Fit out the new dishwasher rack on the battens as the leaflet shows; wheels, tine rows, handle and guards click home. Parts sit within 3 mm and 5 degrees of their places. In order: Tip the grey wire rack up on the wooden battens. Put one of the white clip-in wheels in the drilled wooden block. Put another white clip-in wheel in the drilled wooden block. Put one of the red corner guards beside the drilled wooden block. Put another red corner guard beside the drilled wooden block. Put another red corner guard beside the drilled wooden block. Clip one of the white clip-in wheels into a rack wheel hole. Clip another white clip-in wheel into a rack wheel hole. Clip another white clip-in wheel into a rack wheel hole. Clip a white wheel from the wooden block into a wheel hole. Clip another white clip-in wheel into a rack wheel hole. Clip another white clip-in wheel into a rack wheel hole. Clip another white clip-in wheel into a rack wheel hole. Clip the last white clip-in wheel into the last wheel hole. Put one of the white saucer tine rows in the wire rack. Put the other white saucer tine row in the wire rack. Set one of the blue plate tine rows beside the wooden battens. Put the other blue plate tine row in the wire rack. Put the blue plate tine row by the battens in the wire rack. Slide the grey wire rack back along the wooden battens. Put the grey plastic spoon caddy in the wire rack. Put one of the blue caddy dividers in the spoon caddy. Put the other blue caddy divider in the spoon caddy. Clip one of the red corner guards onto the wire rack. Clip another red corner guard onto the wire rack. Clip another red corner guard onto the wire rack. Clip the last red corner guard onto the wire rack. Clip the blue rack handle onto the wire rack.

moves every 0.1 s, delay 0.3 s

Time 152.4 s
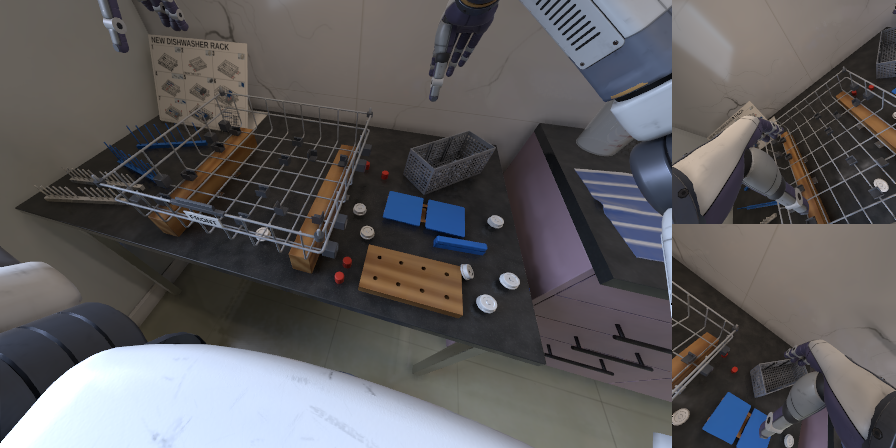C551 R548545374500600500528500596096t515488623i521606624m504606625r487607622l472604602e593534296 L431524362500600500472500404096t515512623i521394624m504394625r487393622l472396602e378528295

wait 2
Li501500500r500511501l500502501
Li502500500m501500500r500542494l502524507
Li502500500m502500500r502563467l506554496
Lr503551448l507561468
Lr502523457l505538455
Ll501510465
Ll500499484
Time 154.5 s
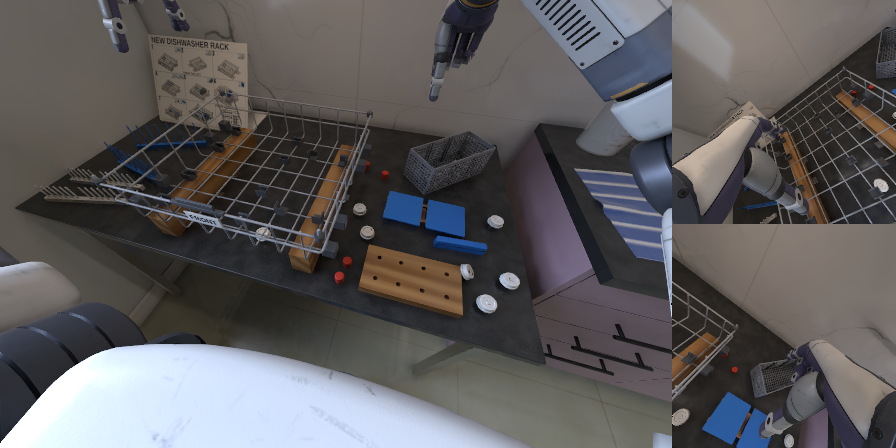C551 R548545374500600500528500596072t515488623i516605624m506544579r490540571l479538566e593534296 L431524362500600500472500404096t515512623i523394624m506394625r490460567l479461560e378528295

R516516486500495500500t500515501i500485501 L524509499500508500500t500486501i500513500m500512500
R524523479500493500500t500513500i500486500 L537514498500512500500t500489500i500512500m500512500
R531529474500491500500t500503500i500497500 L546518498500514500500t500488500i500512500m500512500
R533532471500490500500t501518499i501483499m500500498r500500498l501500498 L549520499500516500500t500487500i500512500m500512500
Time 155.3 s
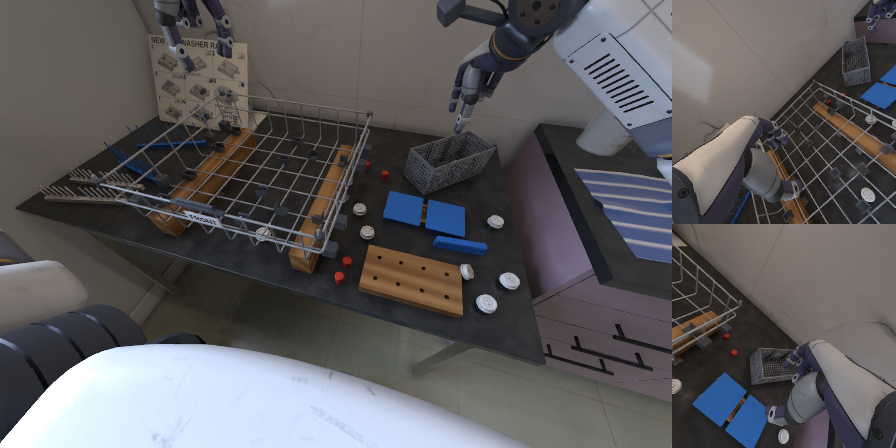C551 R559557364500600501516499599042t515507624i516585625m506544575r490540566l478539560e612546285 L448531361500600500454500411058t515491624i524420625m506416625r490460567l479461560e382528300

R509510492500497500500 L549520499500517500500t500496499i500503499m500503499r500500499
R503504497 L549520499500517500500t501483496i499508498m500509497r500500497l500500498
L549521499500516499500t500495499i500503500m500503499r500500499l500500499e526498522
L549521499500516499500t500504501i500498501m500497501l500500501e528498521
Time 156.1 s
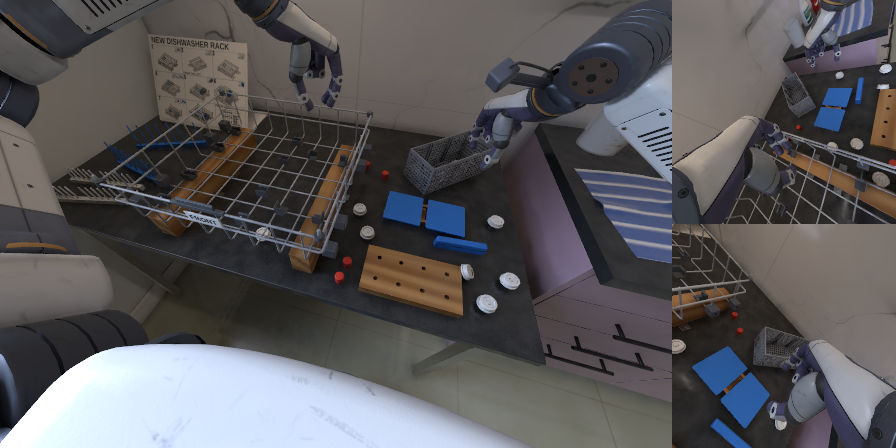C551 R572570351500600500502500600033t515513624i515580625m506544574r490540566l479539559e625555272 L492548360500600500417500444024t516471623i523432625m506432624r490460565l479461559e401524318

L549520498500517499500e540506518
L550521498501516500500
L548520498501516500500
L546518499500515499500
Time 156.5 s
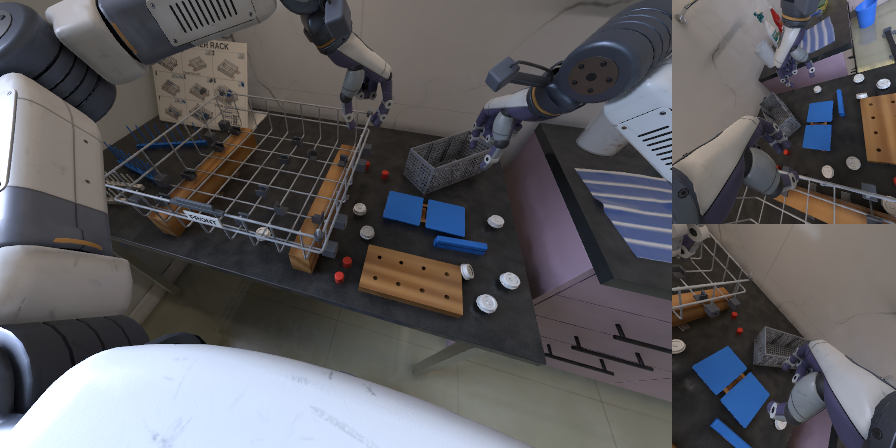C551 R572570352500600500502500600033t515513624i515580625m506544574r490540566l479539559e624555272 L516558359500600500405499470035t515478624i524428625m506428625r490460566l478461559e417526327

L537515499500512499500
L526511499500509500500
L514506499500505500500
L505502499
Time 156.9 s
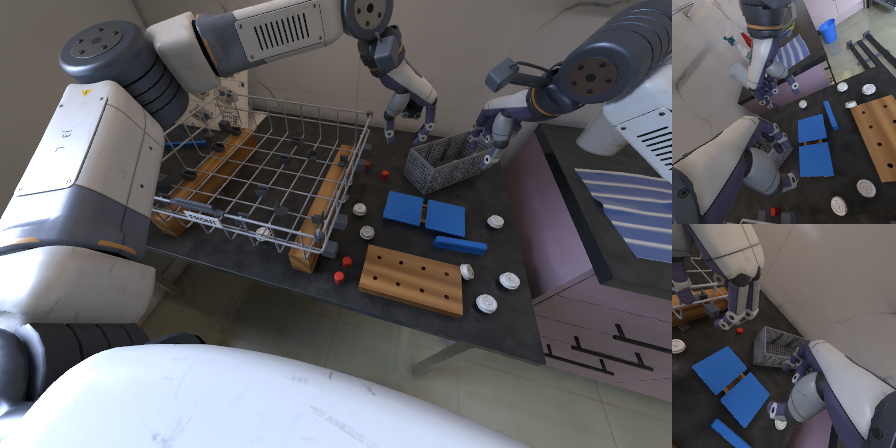C551 R572570352500600500502500600033t515513624i515580625m506544574r490540566l479539559e624555272 L535566359499600500400499491035t515479624i524428625m506428625r490460566l478461559e436531334

hold
hold
hold
B500503498
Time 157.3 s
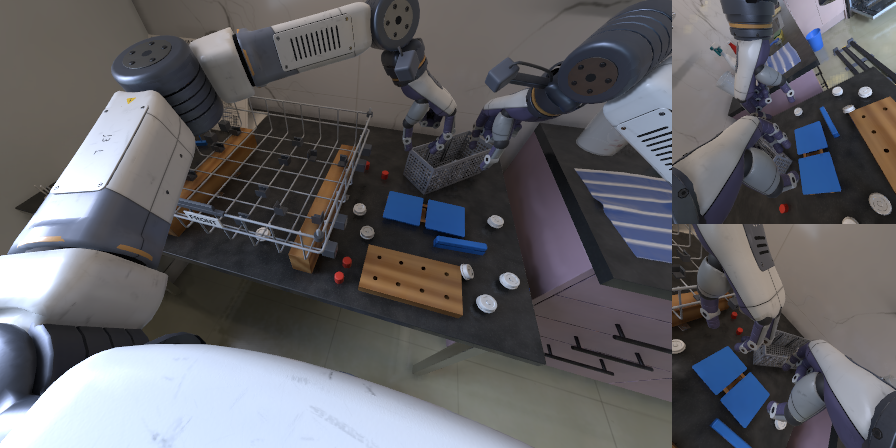C551 R572570352500600500502500600033t515513624i515580625m506544574r490540566l479539559e624555272 L545570358499600500400499502036t515479624i524428625m506428625r490460566l478461559e445534336

B500512494
B500524488
B500536481
R497499501 B499547476
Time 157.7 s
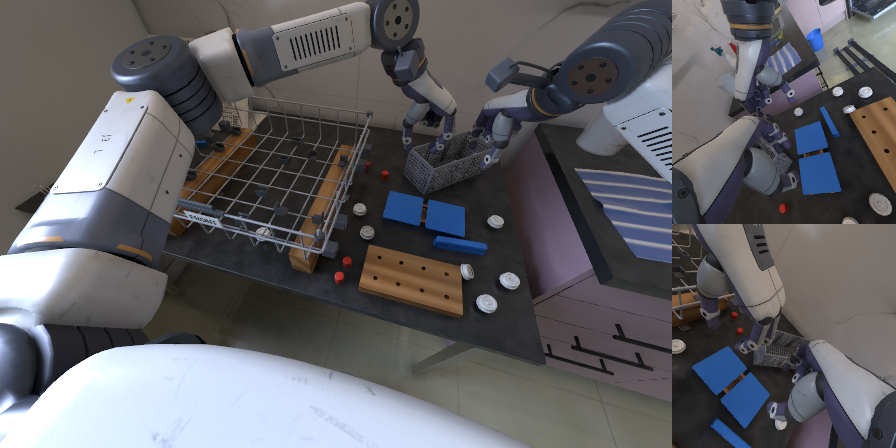C551 R572570352500600500502500600033t515513624i515580625m506544574r490540566l479539559e624555272 L545570358500600500400500502036t515479624i524428625m506428625r490460566l478461559e444534336

B498554472
B497560469
B495562468
B494563467
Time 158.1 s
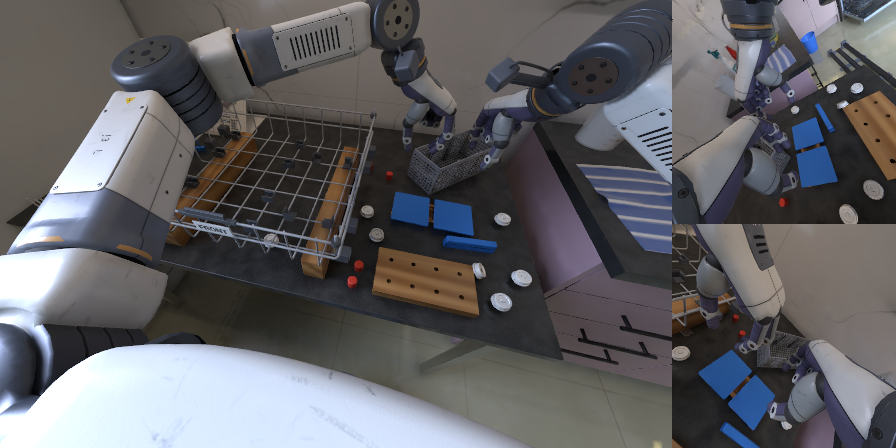C551 R572570352500600500502500600033t515513624i515580625m506544574r490540566l479539559e622555271 L545570358499600500400499502036t515479624i524428625m506428625r490460566l478461559e442534337

B493561468
B491558470
B490552473
B491543477
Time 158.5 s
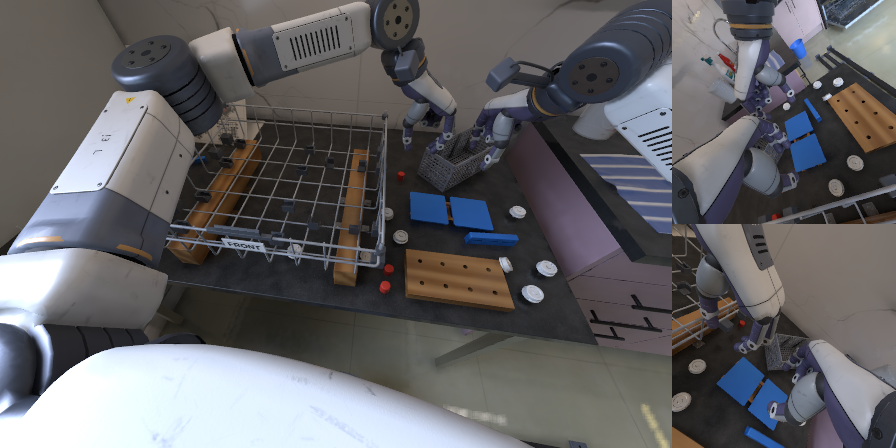C551 R573570352500600500502500600033t515513624i515580625m506544574r490540566l479539559e622555271 L545570358500600500400500502036t515479624i524428625m506428625r490460566l478461559e443534337

B493533482
B495522488
B497510494
hold
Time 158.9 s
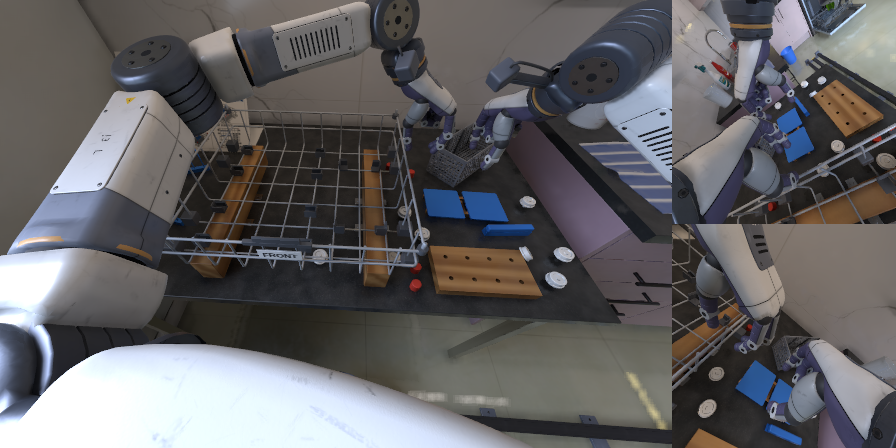C551 R573570352500600500502500600033t515513624i515580625m506544574r490540566l479539559e623555271 L545570358500600500400500502036t515479624i524428625m506428625r490460566l478461559e444534336

hold
hold
hold
hold
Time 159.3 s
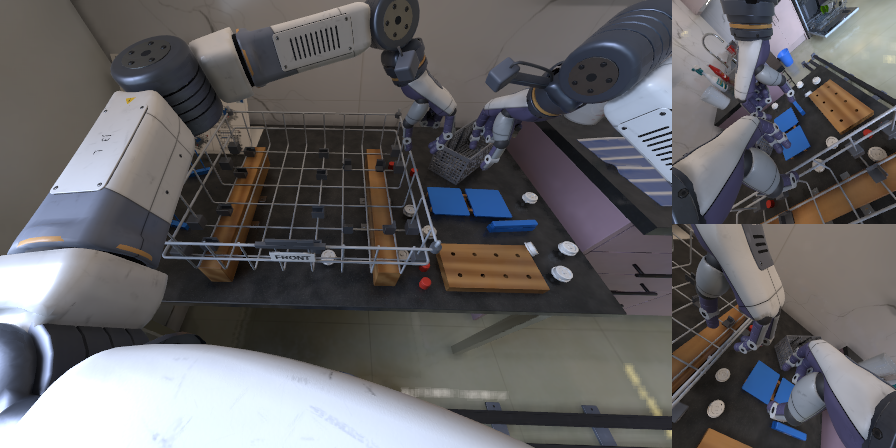C551 R573570352500600500502500600033t515513624i515580625m506544574r490540566l479539559e625555272 L545570358500600500400500502036t515479624i524428625m506428625r490460566l478461559e445534336

hold
hold
hold
hold
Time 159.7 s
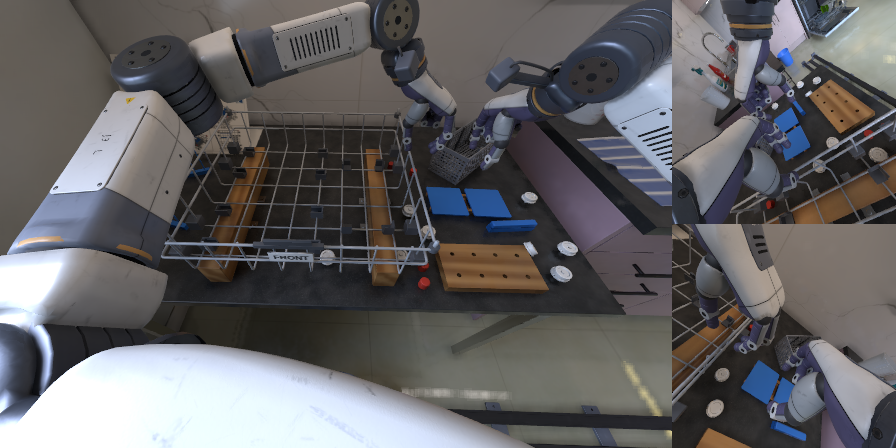C551 R573570352500600500502500600033t515513624i515580625m506544574r490540566l479539559e625555272 L545570358500600500400500502036t515479624i524428625m506428625r490460566l478461559e444534335

R504503496500499500500 L499502500
R509506491500497500500 L498505500
R517511484500494500500 L498508500
R523514478500492500500 L498510500
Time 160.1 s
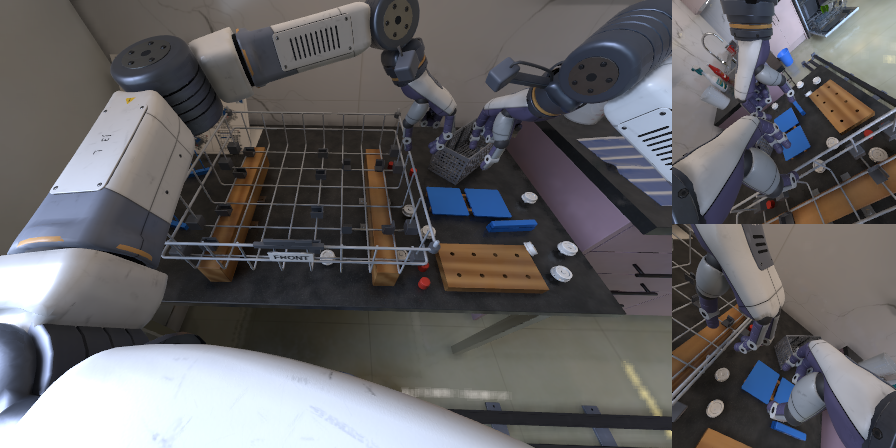C551 R573570352500600500502500600033t515513624i515580625m506544574r490540566l479539559e624555272 L545570358500600500400500502036t515479624i524428625m506428625r490460566l478461559e444534336

R526516475500492500500 L499509500
R525516475500492500500 L499507500
R519512482500494500500 L500504500
R512508488500496500500
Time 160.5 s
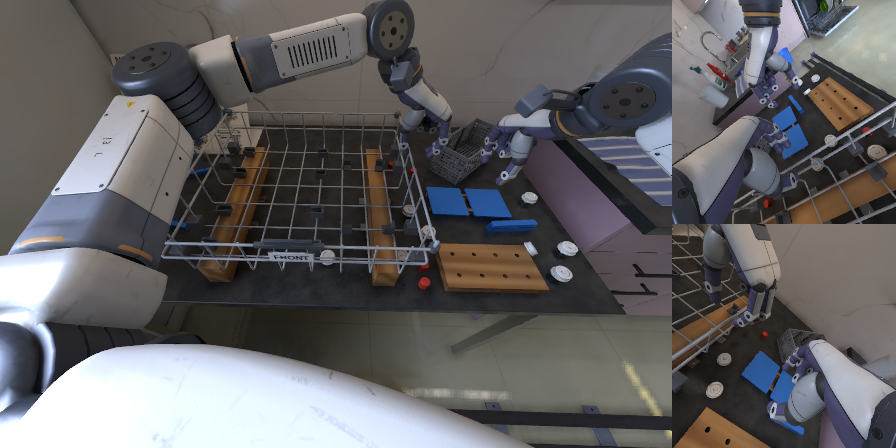C551 R581575344500600500493500600033t515513624i515580625m506544574r490540566l479539559e630558262 L544573358500600500400500502036t515479624i524428625m506428625r490460566l478461559e443536336

R506504494
hold
hold
L500500499
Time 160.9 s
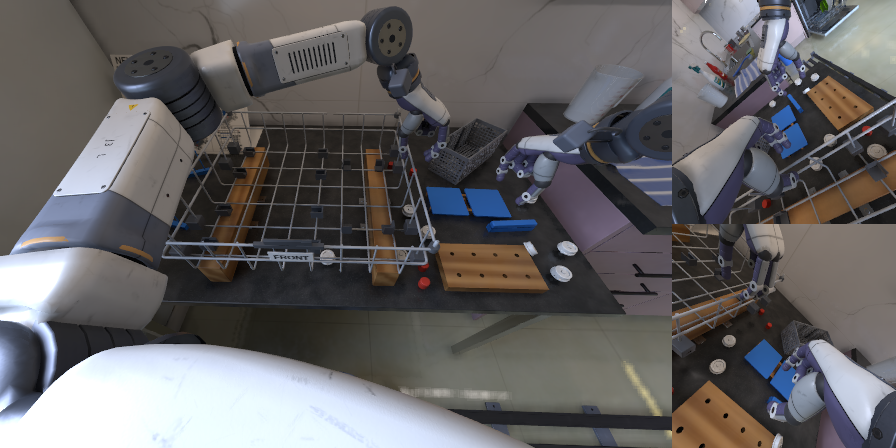C551 R588580337500600501485499599034t515513624i515580625m506544574r490540566l479539559e636561250 L544575358500600500400500502036t515479624i524428625m506428625r490460566l478461559e443537336

hold
hold
L500503500
L500506500
L500511500
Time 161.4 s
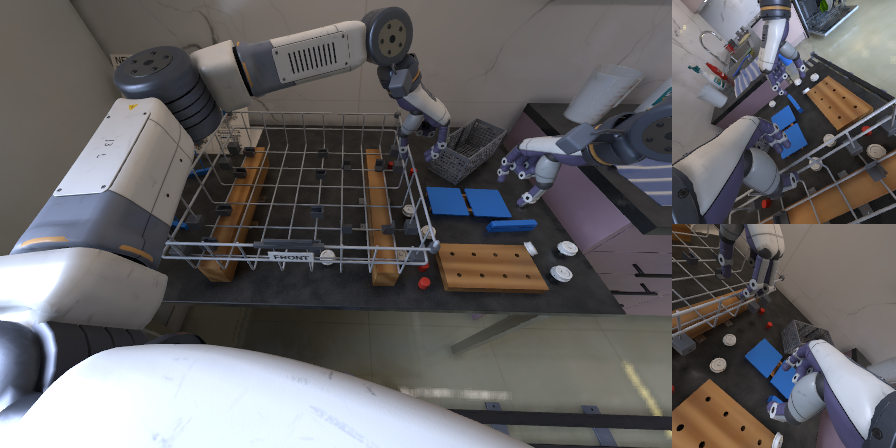C551 R588580337500600500485500599034t515513624i515580625m506544574r490540566l479539559e636561249 L544575358500600500400500502036t515479624i524428625m506428625r490460566l478461559e443537336

L500515501
L500517500
L500515500
L500512500
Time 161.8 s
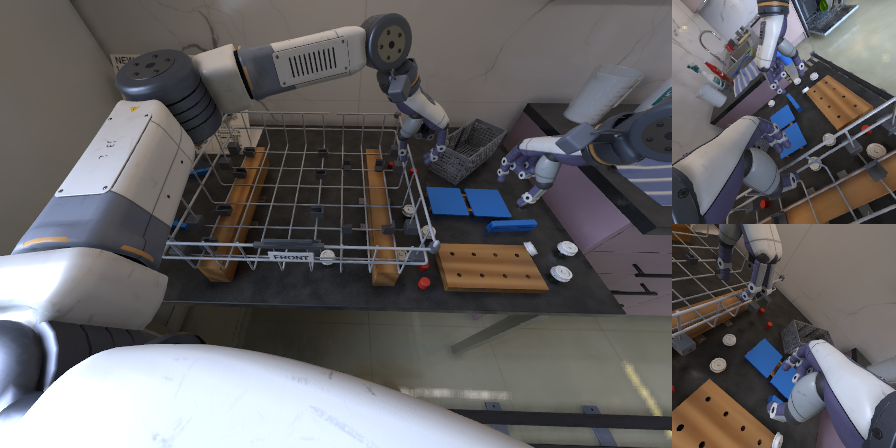C551 R588580337500600500485500599034t515513624i515580625m506544574r490540566l479539559e636561249 L544577358500600500400500502036t515479624i524428625m506428625r490460566l478461559e443538336

L501508500
L501504500e498498499
hold
hold
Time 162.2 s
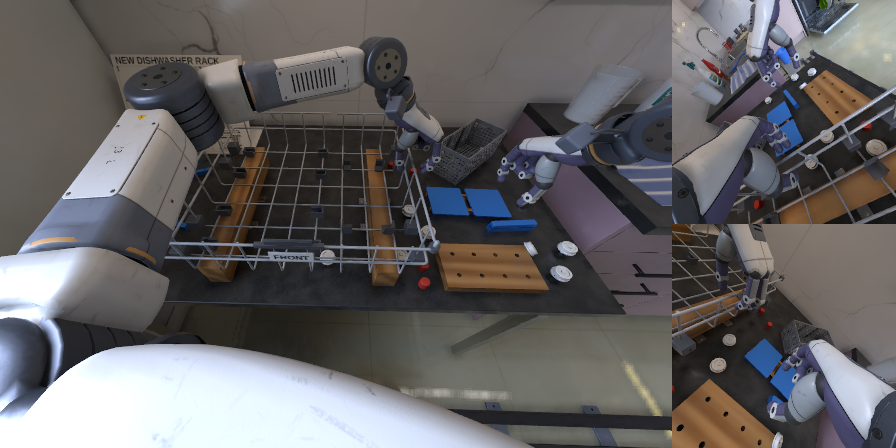C551 R588580337500600500485500599034t515513624i515580625m506544574r490540566l479539559e636561249 L544584358500600500400500502036t515479624i524428625m506428625r490460566l478461559e442542337

Lt500494500i500505500m500505500
hold
Lt500494500i500505500m500505500
Lt500495500i500505500m500505500
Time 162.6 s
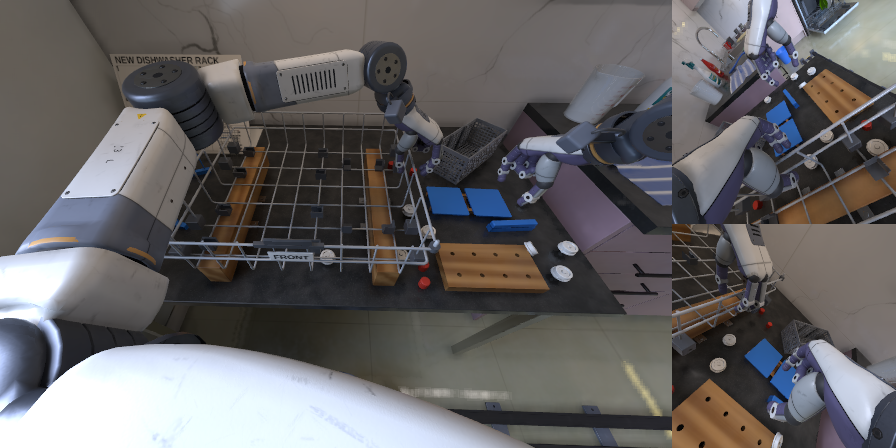C551 R588579337500600500485500599034t515513624i515580625m506544574r490540566l479539559e636561249 L544585358500600500400500502036t515479624i524428625m506428625r490460566l478461559e442541337

Lt500496500i500505500m500505500
Lt500496500i500505500m500505500
Lt500496500i500505500m500505500
Lt500496500i500505500m500505500
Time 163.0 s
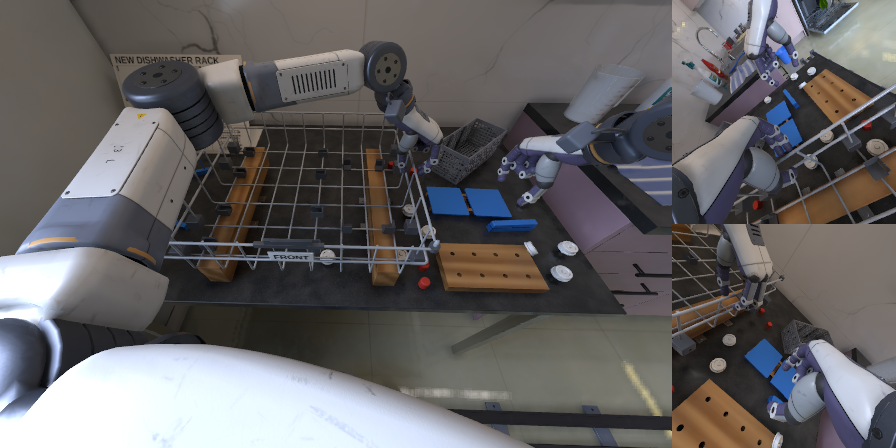C551 R588579337500600500485500599034t515513624i515580625m506544574r490540566l479539559e636561249 L544585358500600500400500502024t515472624i524434625m506433625r490460566l478461559e442541337

Lt500496500i500505500m500505500
Lt499496500i500506500m500505500
Lt499495500i500506500m500505500
Lt500495500i500506500m500505500
